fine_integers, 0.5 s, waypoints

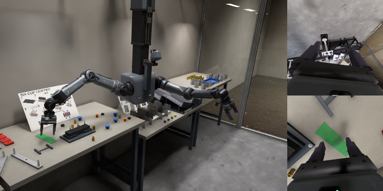R 40 -898 903, -2 -15 -99, -36 -92 15, 68. L 807 307 978, 43 37 -83, -9 93 36, 94. Base. Camera 1464 -1425 1658, -67 68 -31, 70 71 5
4042,-89827,90341,29369,-5438,116,6768,80733,30716,97807,-29,26361,5268,9400,0,0,0

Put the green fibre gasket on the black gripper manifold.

1849,-90286,90482,31167,2574,-96,6768,80705,30744,97788,-29,26362,5264,9400,2,-8,1
